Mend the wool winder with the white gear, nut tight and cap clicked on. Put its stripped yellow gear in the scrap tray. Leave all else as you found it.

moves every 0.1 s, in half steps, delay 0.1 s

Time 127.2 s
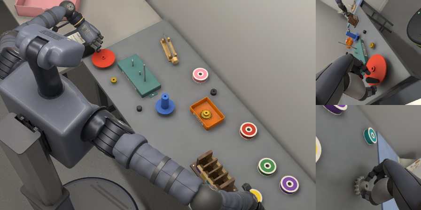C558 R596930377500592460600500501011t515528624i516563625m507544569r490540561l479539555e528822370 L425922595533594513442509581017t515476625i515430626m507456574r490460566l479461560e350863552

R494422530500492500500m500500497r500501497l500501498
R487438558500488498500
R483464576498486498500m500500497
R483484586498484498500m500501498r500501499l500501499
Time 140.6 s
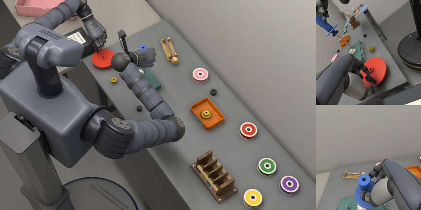C558 R481881552489575565599500516017t515524624i515566625m506544563r490542556l478542551e508874458 L425924596508599489440514579016t515475625i515431626m507456574r490460566l479461560e371859559

hold
hold
R498500500500496500500
R500500500502492502500
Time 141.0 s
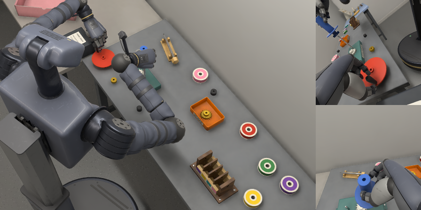C558 R481881552489575566599500516017t515524624i515566625m506544563r490542556l478542551e508874457 L425923596508599489440514579016t515475625i515431626m507456574r490460566l479461560e371859559

R502500500502492502500
R502502500502492500500
R502506500500494500500
R500510500
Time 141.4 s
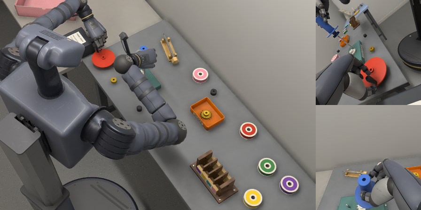C558 R481882552485574566598501521017t515524624i515566625m506544563r490542556l478542551e509874455 L425923596508599489440514579016t515475625i515431626m507456574r490460566l479461560e371859559

R500510500
R500510498
hold
hold
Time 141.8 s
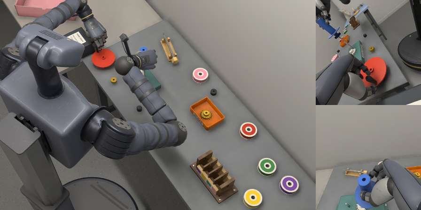C558 R481884553484574565597501522017t515524624i515566625m506544563r490542556l478542551e509875454 L425923596508599489440514579016t515475625i515431626m507456574r490460566l479461560e371859559

hold
R500508500t503523493i503479493r500501499 Lt500495500i500507500
R500518500t504525492i504477492 L502500498
R500532500t504526492i504476492e500506492 L502500498500502500500t499495500i500507500
